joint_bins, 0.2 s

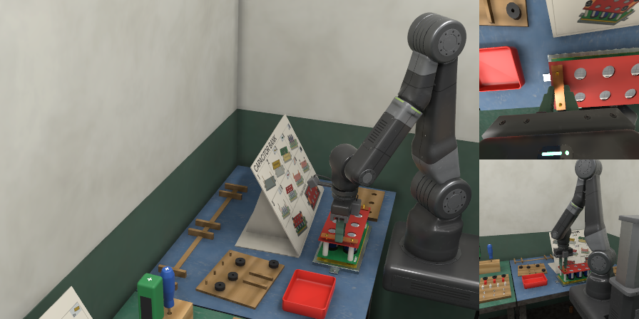R joints -40 19 126 0 35 39, 298 113 878, 0 0 -100, 1 -100 0, 19. Torso joints 424. Base. Camera 108 1512 1766, 29 -85 -43, -94 -33 2

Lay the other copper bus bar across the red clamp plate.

128 132 129 128 124 128 0 128 128 128 128
